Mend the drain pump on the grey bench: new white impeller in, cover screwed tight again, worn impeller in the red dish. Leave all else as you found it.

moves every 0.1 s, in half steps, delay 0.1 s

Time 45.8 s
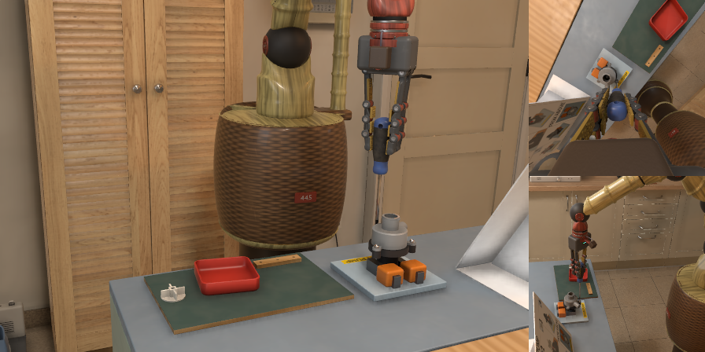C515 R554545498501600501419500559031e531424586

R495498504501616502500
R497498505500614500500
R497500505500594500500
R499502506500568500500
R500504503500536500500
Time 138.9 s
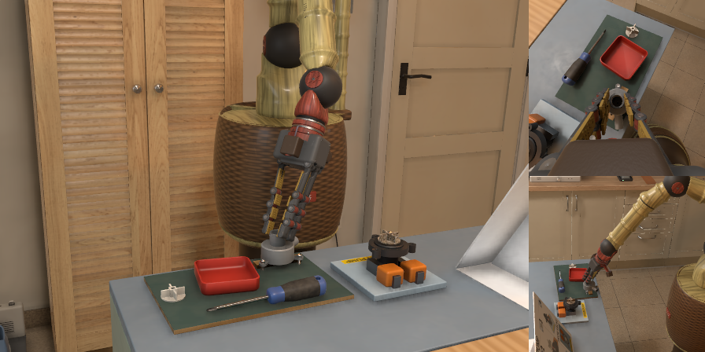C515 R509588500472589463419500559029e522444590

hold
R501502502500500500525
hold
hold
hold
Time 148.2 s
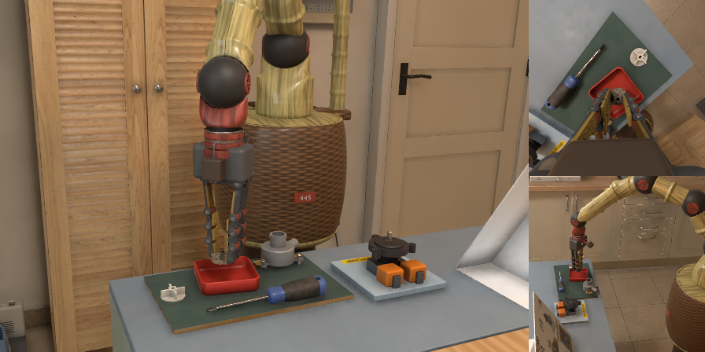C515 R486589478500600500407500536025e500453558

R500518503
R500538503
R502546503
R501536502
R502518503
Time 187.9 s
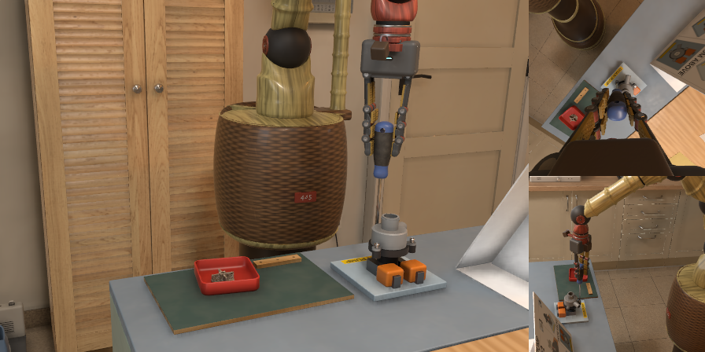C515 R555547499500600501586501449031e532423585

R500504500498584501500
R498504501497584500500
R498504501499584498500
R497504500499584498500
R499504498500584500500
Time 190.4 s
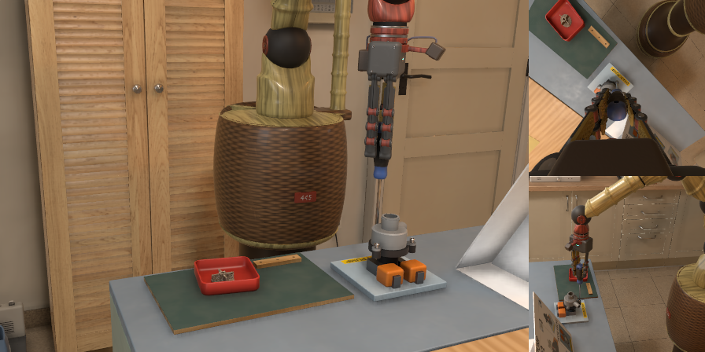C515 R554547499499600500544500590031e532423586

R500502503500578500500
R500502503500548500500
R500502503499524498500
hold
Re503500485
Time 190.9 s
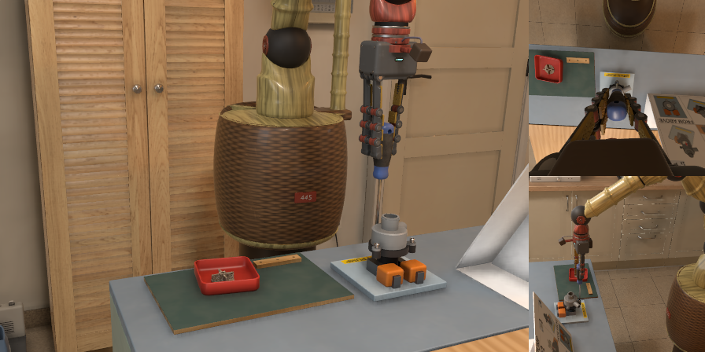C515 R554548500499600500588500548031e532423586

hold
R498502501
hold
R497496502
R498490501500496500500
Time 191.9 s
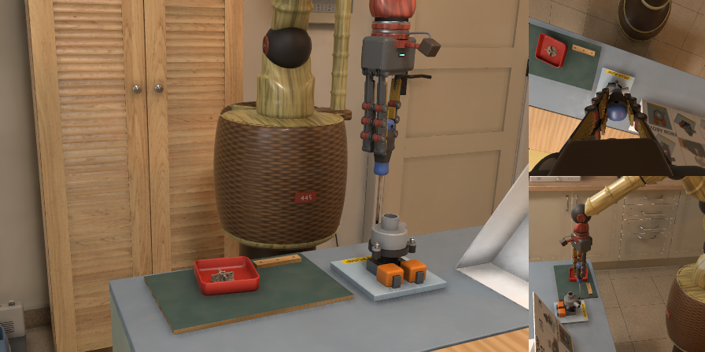C515 R554546499500600500557500582031e531422587

R498496497500384500500
R496496498500384500500
R499496498500384500500
R499496498500384500500
R500498500500382500500
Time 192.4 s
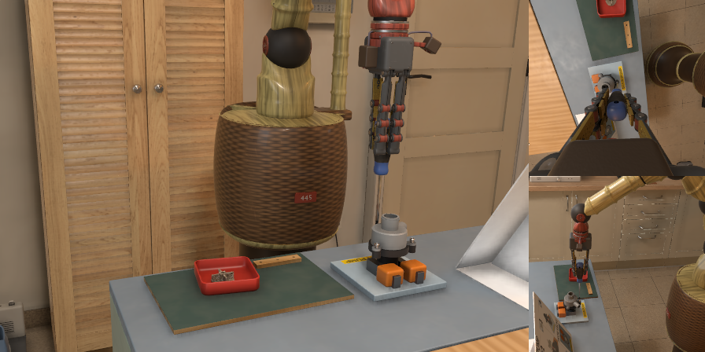C515 R554545498500600500453500588031e532422586

R500498500499382498500
R500496500500384497500
R500496500500384500500
R501498502500382500500
R502498503500382500500
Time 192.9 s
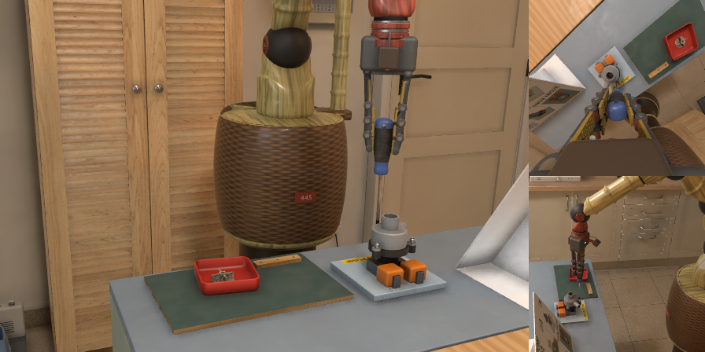C515 R554546498500600500400500498031e532423586

R501496502500382500500
R500494503499382498500
R501496504499384498500
R501496504500384500500
R499496506500382500500
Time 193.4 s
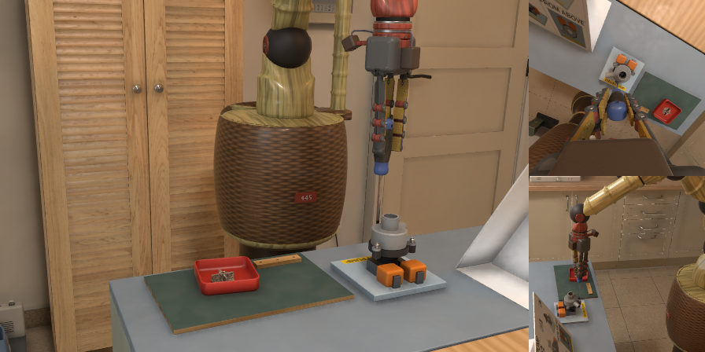C515 R555546498500600500457500410031e532423586

R499498506500382500500
R499500506499386498500
R498500504499408498500
R498502504500434500500
R497504502500464500500
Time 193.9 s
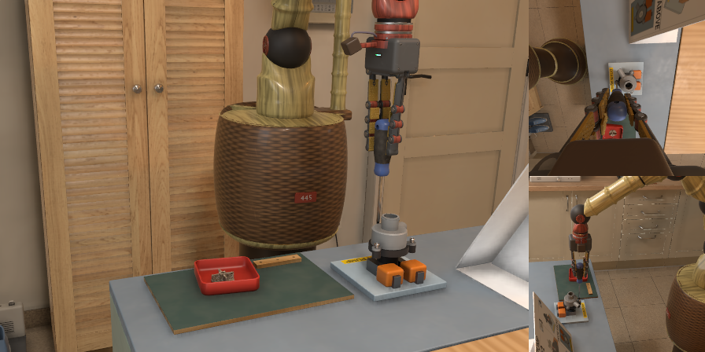C515 R555546499500600500551500414031e532423586

R498506501
R498504501500510500500
R498504501499528498500
R498504501499544498500
R500504500499558498500
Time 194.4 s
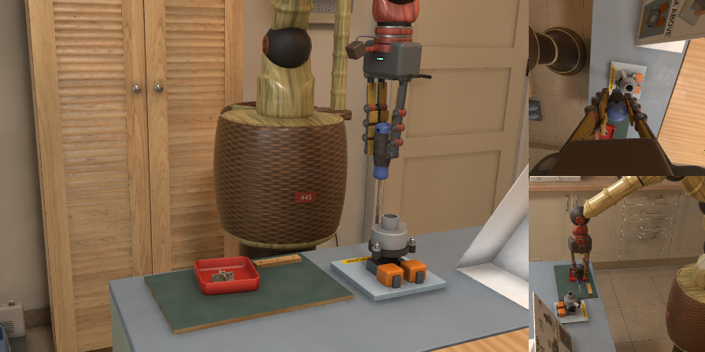C515 R555548499500600501549501413031e532424585

R499504498500582500500
R499504498500606500500
R497504500499616498500
R497504500497618500500
R494504499497618500500
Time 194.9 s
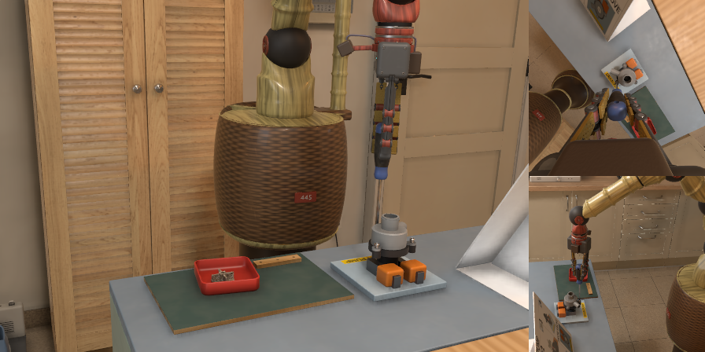C515 R555548498500600501464501407031e532424585

R494504499499618498500
R494504499499618498500
R494504502500618500500
R495504504500618500500
R494504505500618500500
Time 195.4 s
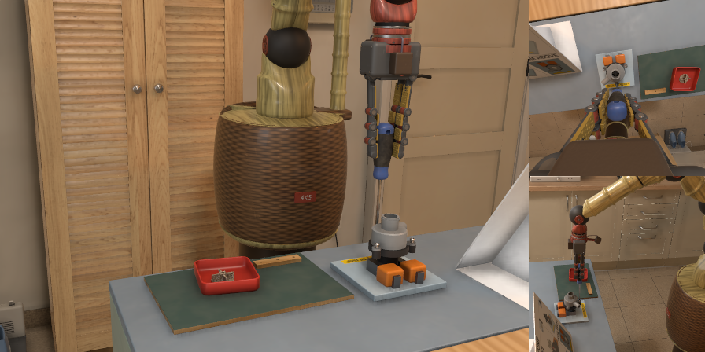C515 R554548498500600500400500490031e532424585

R495504507500618500500
R495504507499618498500
R497504505499618498500
R497504505500618500500
R499504506500618500500
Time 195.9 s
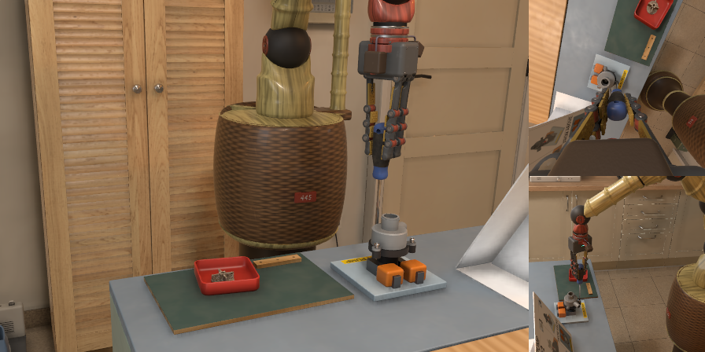C515 R554548498499600500446500584031e532424585

R499504506499618498500
R499504506499618498500
R499504506499618498500
R499504506498618501500
R499504506498612501500
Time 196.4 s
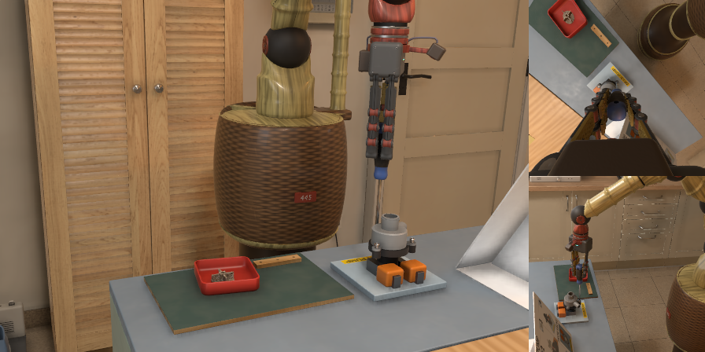C515 R554548499500600500540500592031e532424586

R501504504500584500500
R500504503500552500500
R498504504499526498500
hold
Re505500486
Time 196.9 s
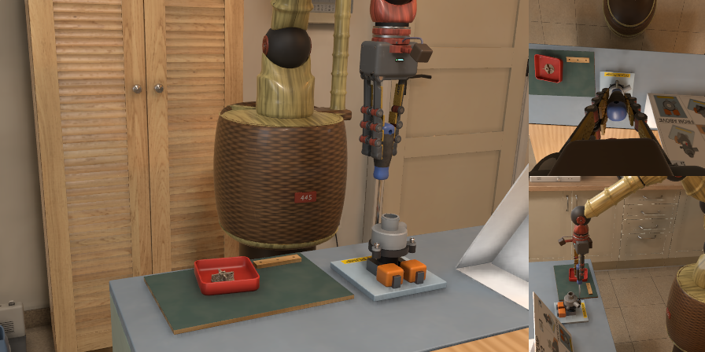C515 R554548500499600500588501547031e532423586

hold
hold
R498496501
R498490504500496500500
R497484502500476500500
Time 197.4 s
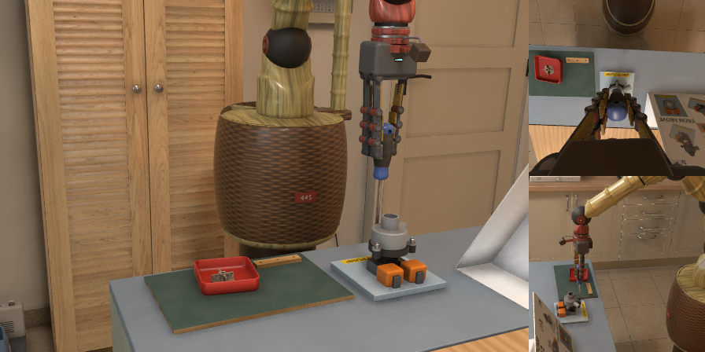C515 R554548499499600500588500548031e532423586

R497484502499452498500
R496490501499422498500
R496494501500396500500
R496496498500386500500
R498496497500384500500
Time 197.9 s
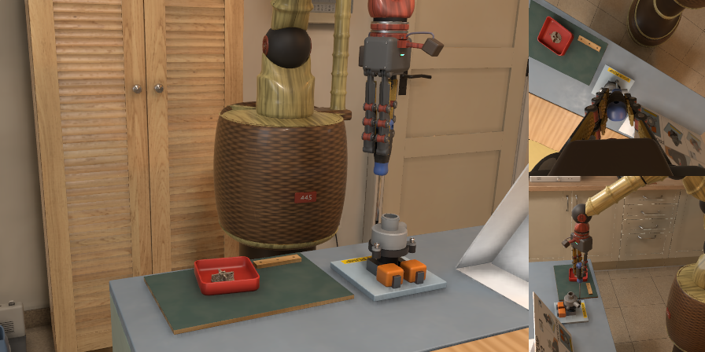C515 R554546499500600500538501592031e531422587

R496496498500382500500
R497496500499382498500
R499498498500384497500
R499498498500384500500
R499496498500382500500
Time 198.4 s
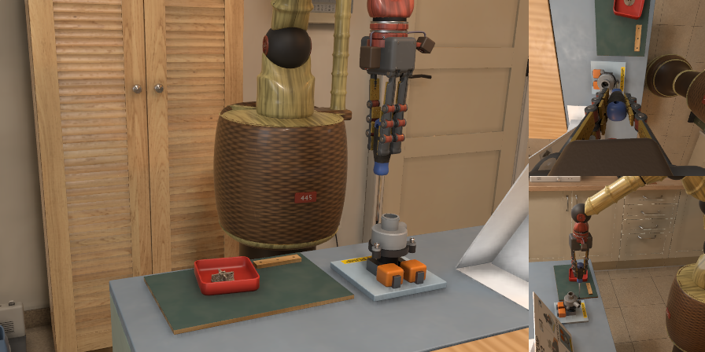C515 R554546498501600500435501576031e531423586

R503496500500382500500
R503496500500384500500
R501498502500384500500
R501496502499382498500
R500496503499382498500
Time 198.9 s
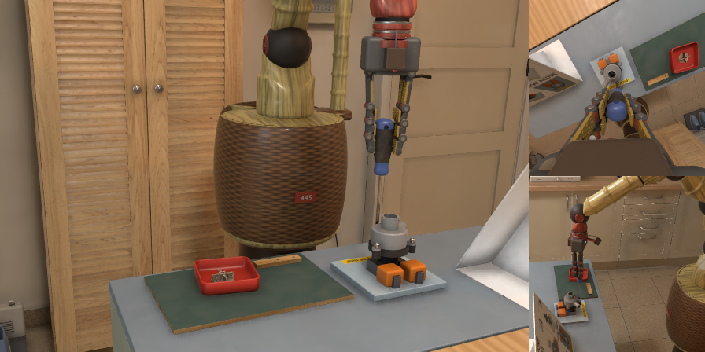C515 R555546498500600500403500476031e532423586

R501496504500382500500
R501498504500382500500
R501498504500384500500
R499496506500384500500
R499496506499382498500
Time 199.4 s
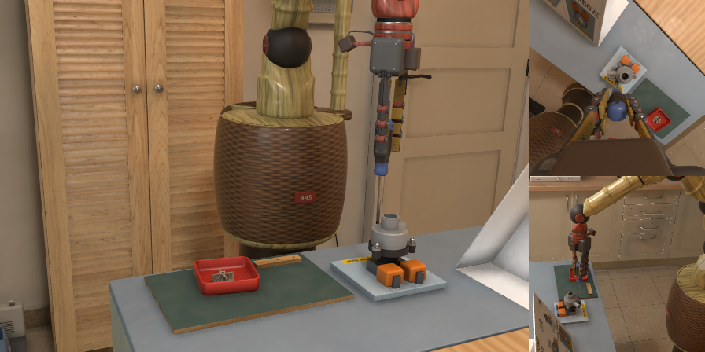C515 R555546498500600501468500405031e532423586

R499498506499386498500
R498500504500406500500
R497502502500432500500
R497504502500464500500
R497506502
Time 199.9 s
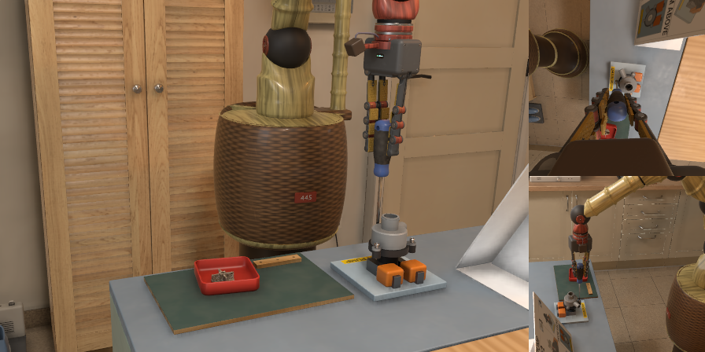C515 R555547499499600500556501417031e532423586

R498504501500512500500
R500504500499528498500
R500506500499544498500
R500504500499560498500
R500504500499584498500
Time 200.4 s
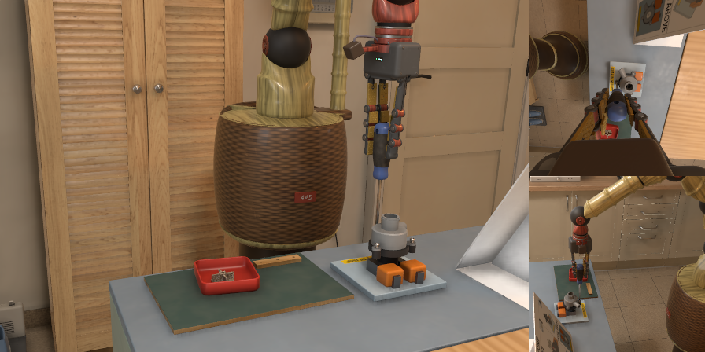C515 R555548499499600501539501408031e533424585

R499504498499604498500
R499504498499614498500
R496504498499618498500
R496504498499618498500
R496504501499618498500
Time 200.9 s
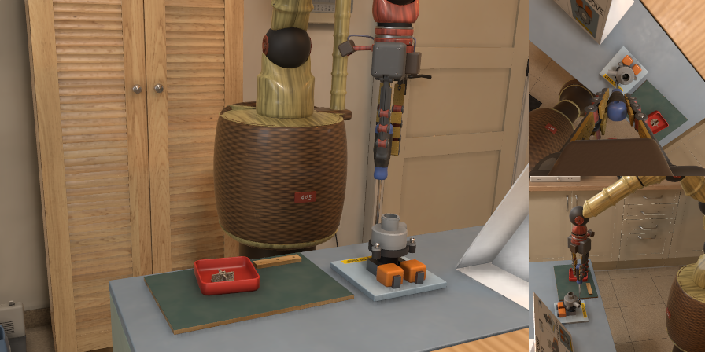C515 R555548498500600501444501417031e532424584

R494504502498618501500
R494504502500618500500
R494504502500618500500
R495504504500618500500
R495504507499618498500
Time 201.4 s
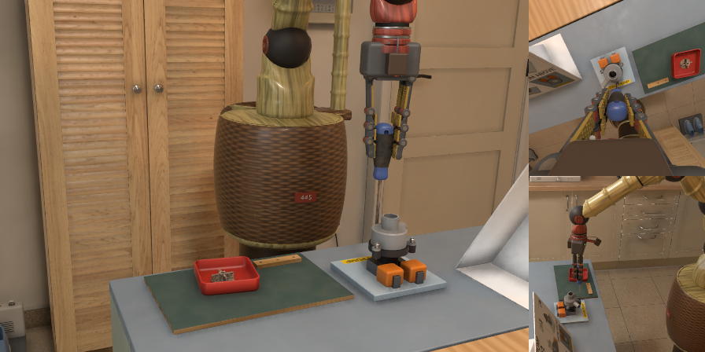C515 R554548498500600501400500501031e532424584

R495504507499618498500
R497504505499618498500
R497504505500618500500
R499504506499618498500
R499504506499618498500
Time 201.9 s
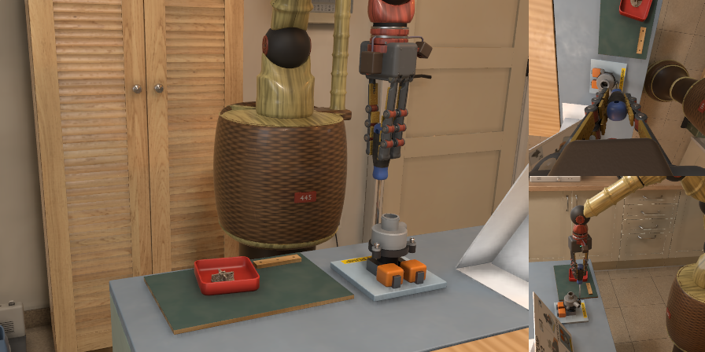C515 R554548499499600500465499594031e532424585

R499504506497618500500
R499504506497618500500
R499504506499618498500
R501504504500614500500
R500504503500586500500
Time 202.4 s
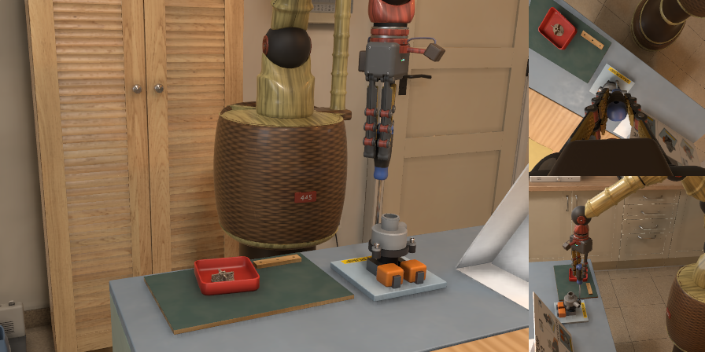C515 R554548499500600500567500574031e532424586

R498504504500552500500
R498504504500526500500
Re504496489
hold
hold
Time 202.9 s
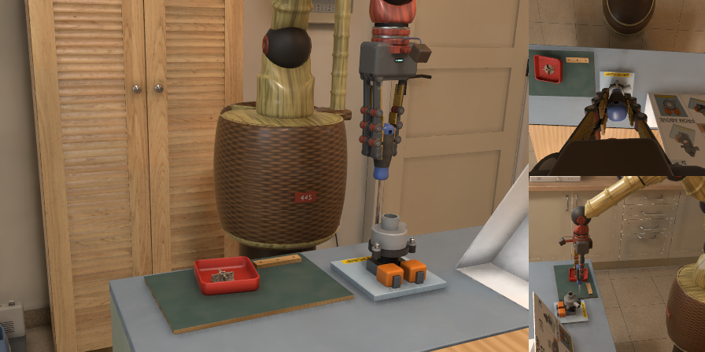C515 R554548499499600500588501548031e532423586

R498496504
R497490505499496498500
R495486504500478500500
R497484502500452500500
R497490500500420500500
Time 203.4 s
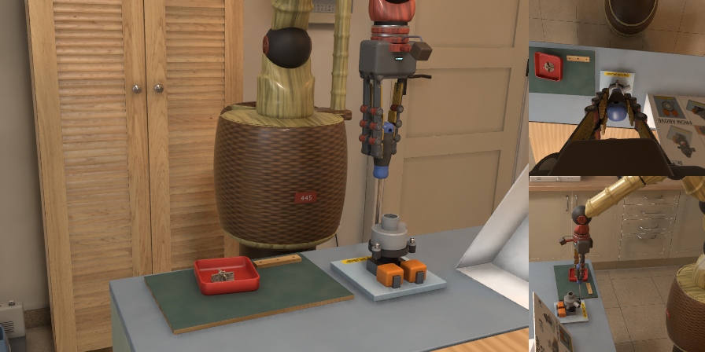C515 R554547500499600500582501558031e532422587

R496494498500396500500
R496496498502386499500
R496496498500384497500
R496496498499384498500
R497496500499384498500
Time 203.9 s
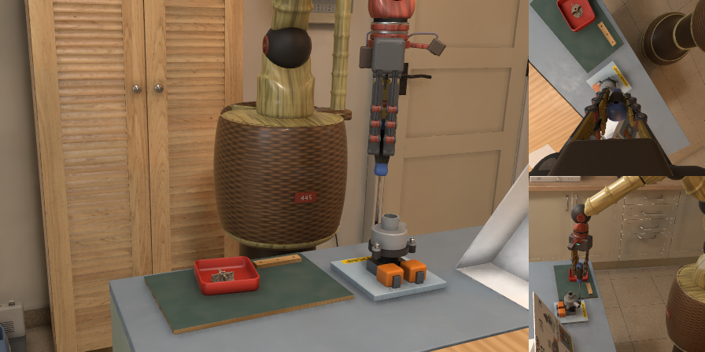C515 R554546499500600500496500600031e531422586

R500496500500382500500
R499496498500382500500
R500498497500382500500
R500498500499384498500
R501496502499384498500
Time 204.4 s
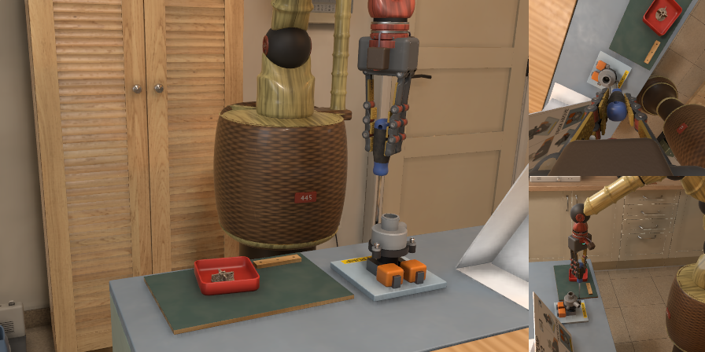C515 R554546498500600500409500540031e531423586

R501496502500382500500
R501496502500382500500
R501498502500382500500
R502496503499384498500
R501496504499384498500
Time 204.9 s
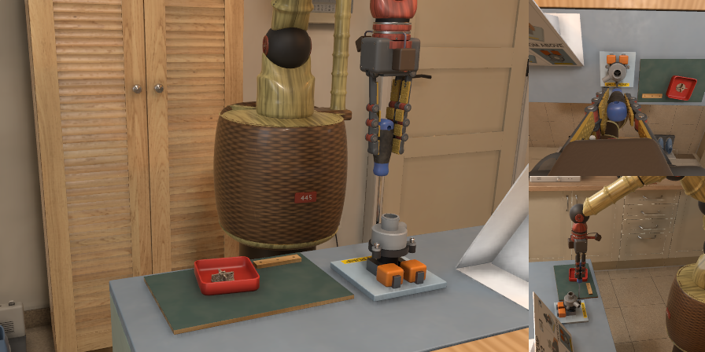C515 R555546498500600501423500436031e532423586

R499496506500382500500
R499496506500382500500
R499498506500382500500
R499498506499386498500
R499500506499408498500
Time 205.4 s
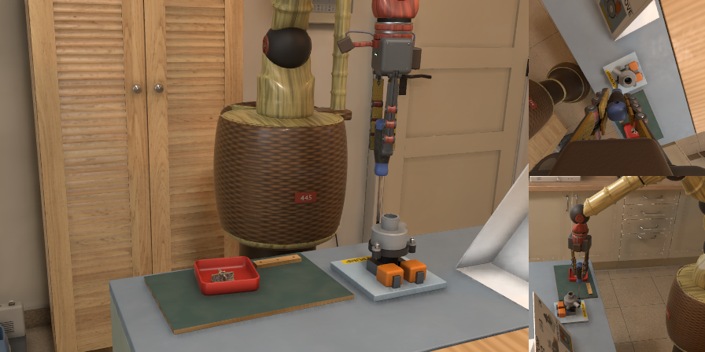C515 R555546499500600501512501401031e532423586

R498502504500434500500
R497504502500464500500
R498506501
R498506501500512500500
R498508501500528500500
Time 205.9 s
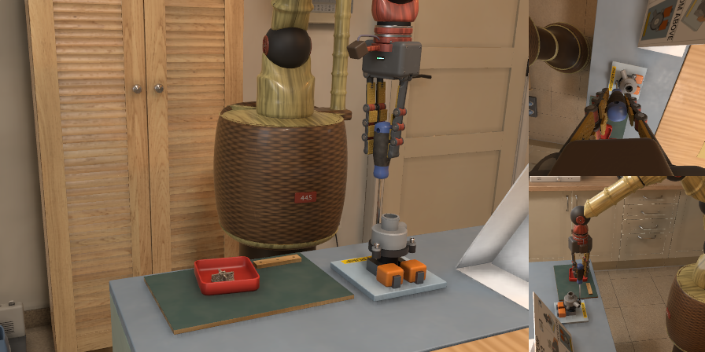C515 R555547499499600501559501419031e532424585

R498508501499544498500
R500504500499558498500
R499504498499584498500
R499504498499606498500
R499504498499616498500
